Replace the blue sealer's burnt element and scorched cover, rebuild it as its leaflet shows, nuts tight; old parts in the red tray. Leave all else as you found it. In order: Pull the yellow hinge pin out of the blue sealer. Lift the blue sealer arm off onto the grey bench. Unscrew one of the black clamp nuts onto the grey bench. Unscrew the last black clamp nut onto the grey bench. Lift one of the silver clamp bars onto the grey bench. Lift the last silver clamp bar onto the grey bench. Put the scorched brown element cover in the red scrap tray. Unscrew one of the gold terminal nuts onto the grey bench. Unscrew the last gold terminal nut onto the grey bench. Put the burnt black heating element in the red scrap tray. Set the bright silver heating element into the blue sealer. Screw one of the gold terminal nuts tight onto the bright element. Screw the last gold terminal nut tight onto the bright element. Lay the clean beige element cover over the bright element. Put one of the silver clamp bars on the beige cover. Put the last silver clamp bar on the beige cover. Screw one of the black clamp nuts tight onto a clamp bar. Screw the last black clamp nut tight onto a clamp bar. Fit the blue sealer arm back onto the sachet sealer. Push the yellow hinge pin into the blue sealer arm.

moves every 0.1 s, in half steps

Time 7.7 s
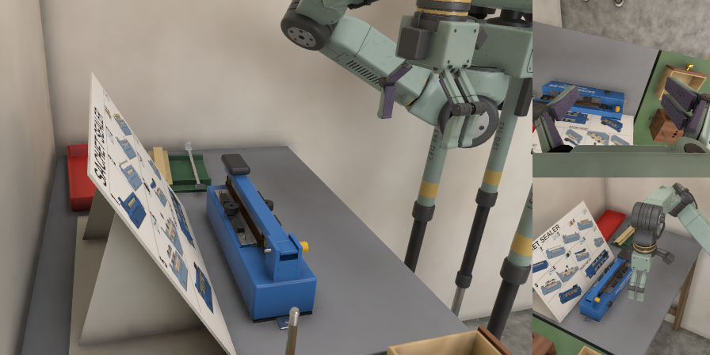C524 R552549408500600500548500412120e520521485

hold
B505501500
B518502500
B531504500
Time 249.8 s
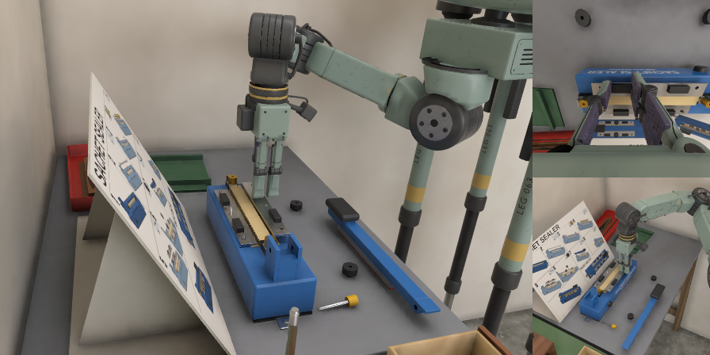C524 R501587442500600500530500405031e518543529

R500516500
R500510500
hold
hold
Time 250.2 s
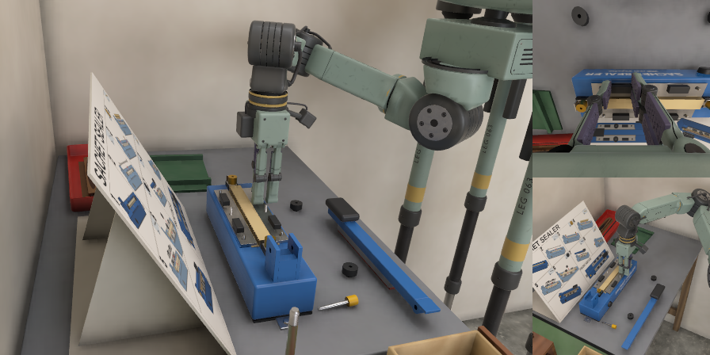C524 R501590442500600500530500405031e518544530

R500500500500500500510
R500500500500500500504
hold
hold
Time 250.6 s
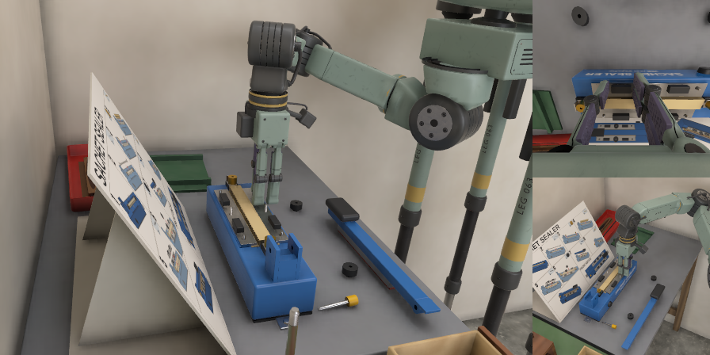C524 R501590442500600500530500405035e518544530

R500498500
R500488500
R501474501500498500500
R510466513500494500500e512480510
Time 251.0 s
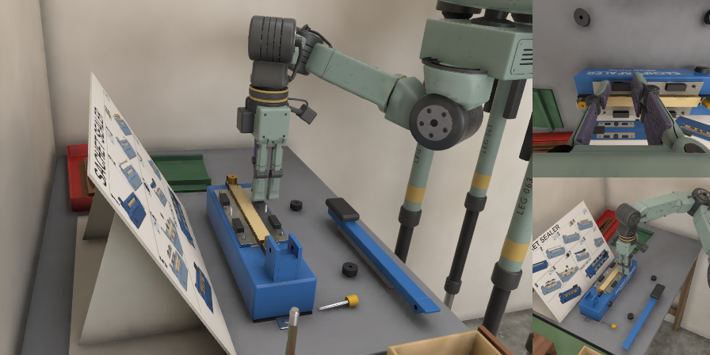C524 R501587442500600500531500405035e518543530

R521470527500490500500e531466526
R538492552500480500500e551476551
R555522572501470499500e559516574
R560554581501468499500e563550581
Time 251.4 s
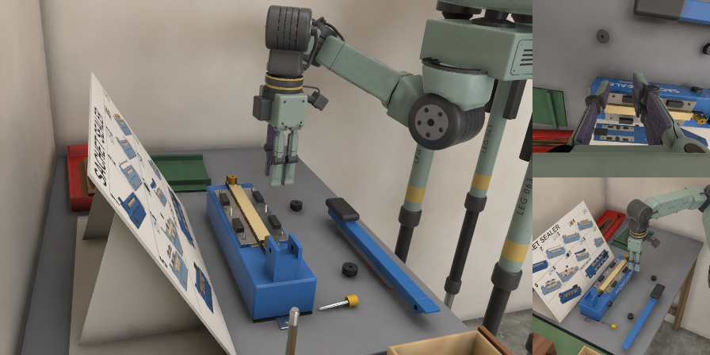C524 R507585450499600500541500409035e527540539

R560574581500468497500e569566578
R547568561499474499500e558564558
R529548536500484500500
R515526519
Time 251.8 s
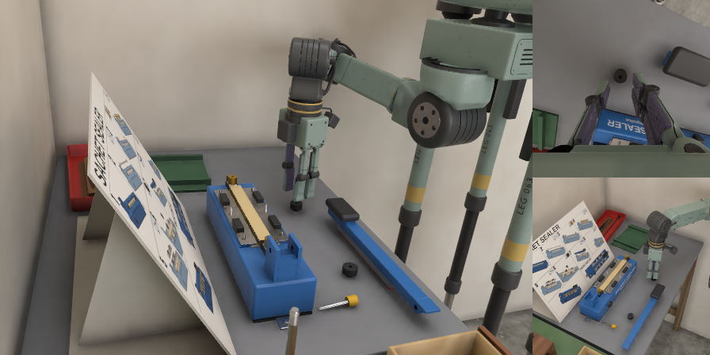C524 R518598465500600499559500419035e540553552

R506508506501498499500
hold
R499500499
hold
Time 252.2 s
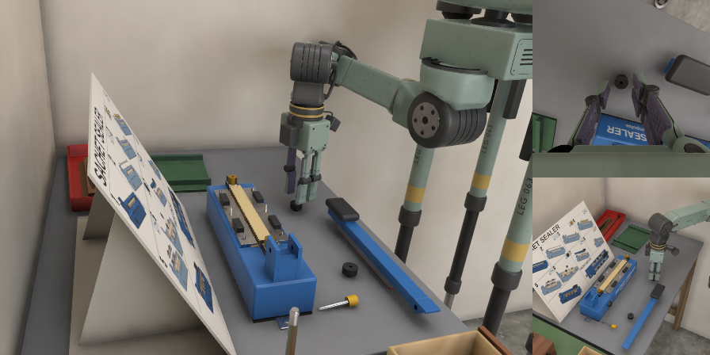C524 R520600466500600500561500420035e540554553

hold
hold
R500512500
R500524500
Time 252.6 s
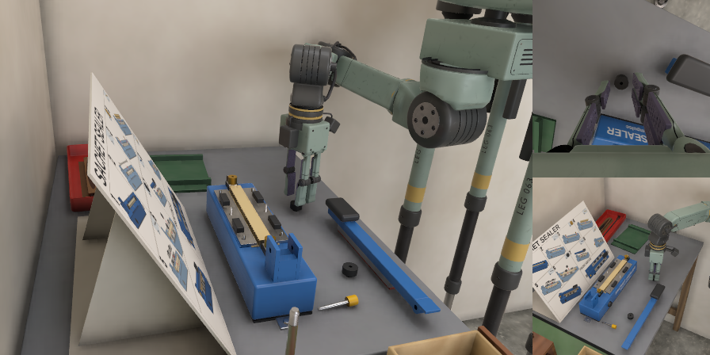C524 R519602466500600500561500420035e540554553

R500524500
R500514500
hold
R500502500
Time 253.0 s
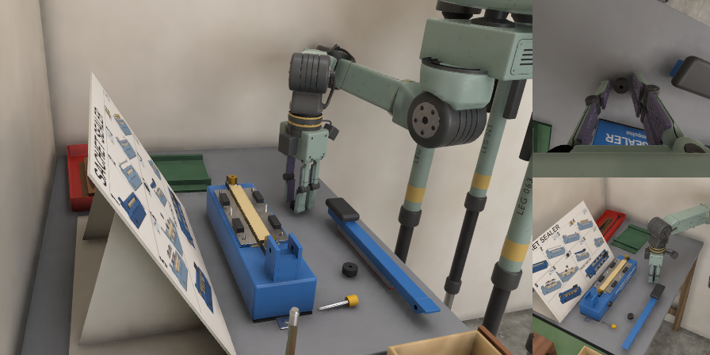C524 R519605466500600500561500420035e540556553

hold
hold
hold
R500500500500500500484
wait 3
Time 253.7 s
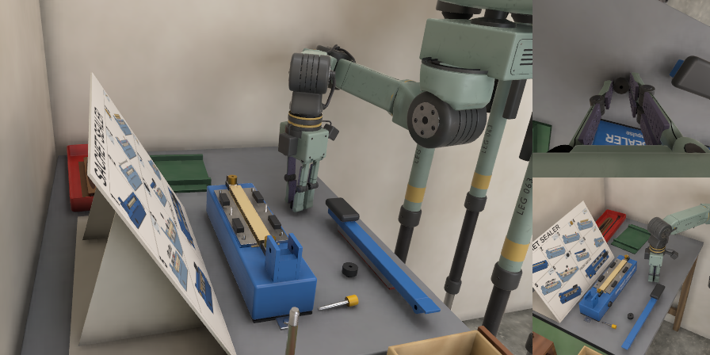C524 R519605466500600500561500420026e540556553

hold
hold
R500492500500500500494
R497478497
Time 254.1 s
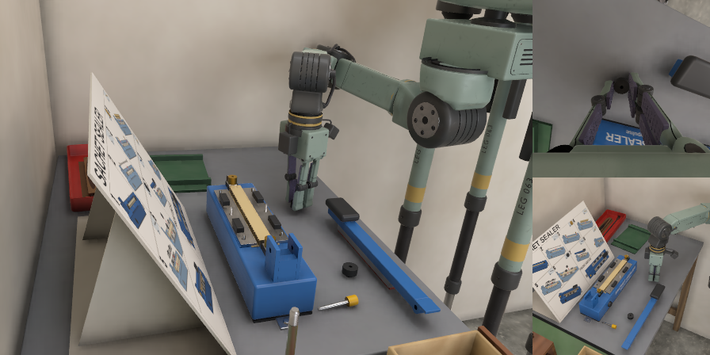C524 R519604466500600500561500420023e540556553

R489456486500496500500
R475434468500492500500
R459418445500486500500e450420445
R442414422500478500500e440404422
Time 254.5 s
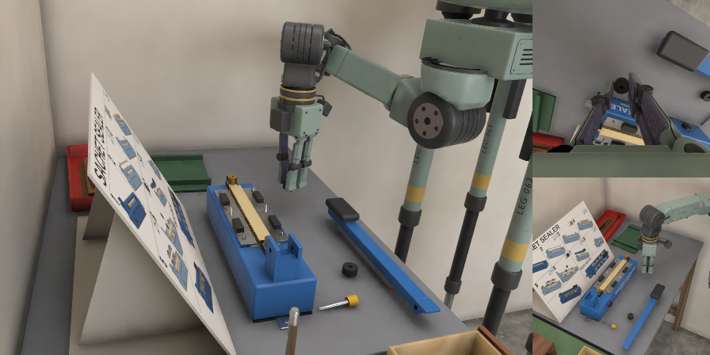C524 R513589458500600500566500425023e533546547

R429424405500474500500e427428406
R423444396500474500500e422462398
R425472401499474501500e430484401
R430494409499476501500
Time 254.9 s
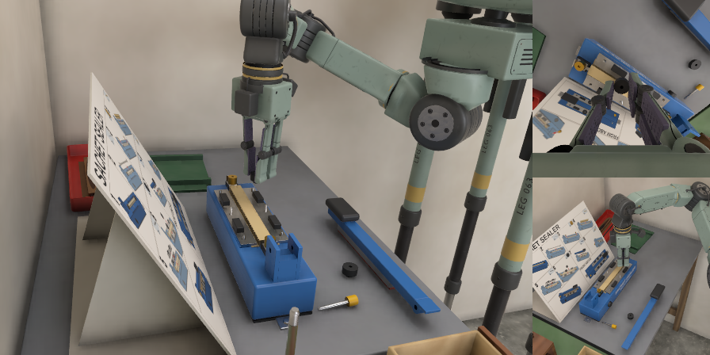C524 R497579436501600501580499440023e517535525

R442514425499480501500
R459532445498486504500
R474534467498490504500
R488520487
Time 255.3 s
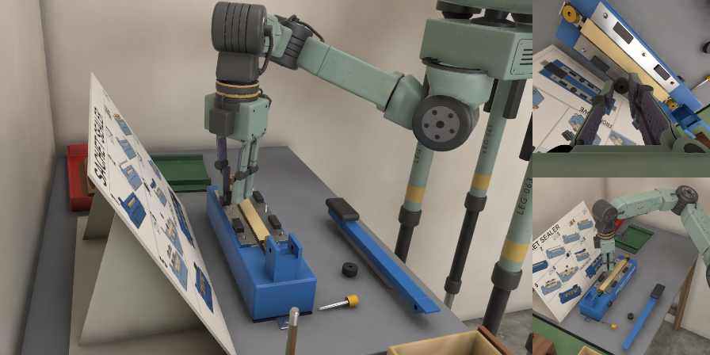C524 R489584426500600500585500448023e510538513

R496510498
hold
R501502501
hold
hold
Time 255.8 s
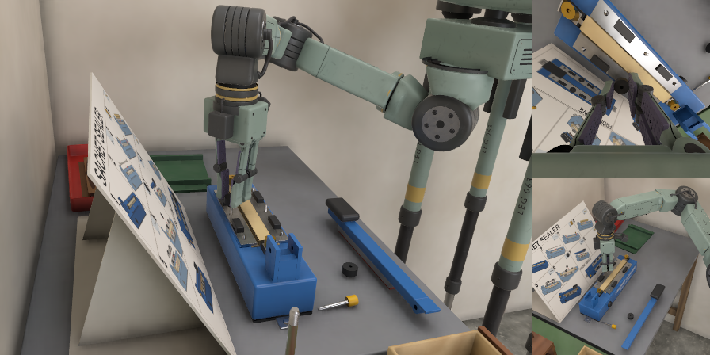C524 R489584426500600500585500448022e509538513

hold
R500502500
R500504500
R500506500
R499510501
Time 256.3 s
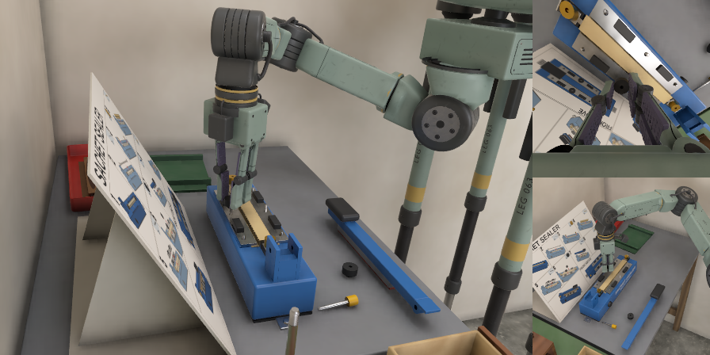C524 R489585426500600500585500448023e509539513

R499512501
R500512500
R500510500
R500506500
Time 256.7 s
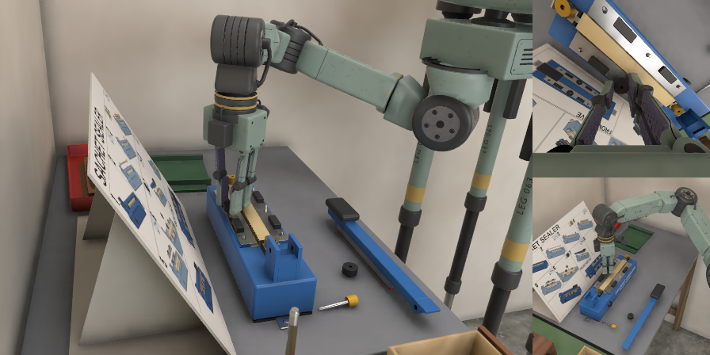C524 R489588426500600500585500448023e509540513

hold
hold
R500502500500550500500
R500502500500600500500
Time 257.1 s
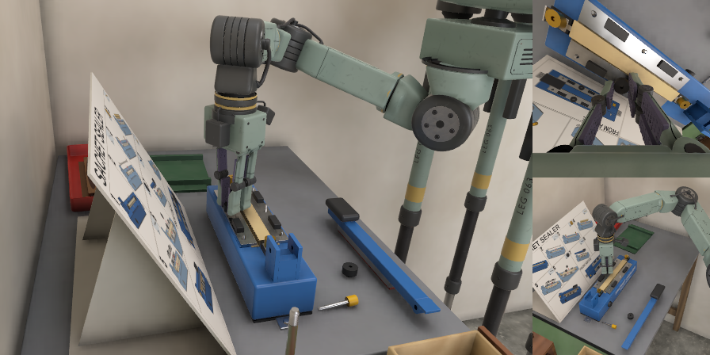C524 R489588426500600500570500428023e509539513

R500502500500618500500e514460500
R500502500500620500500
R500502500500620500500e510474499
R499502499500622500500e501494499
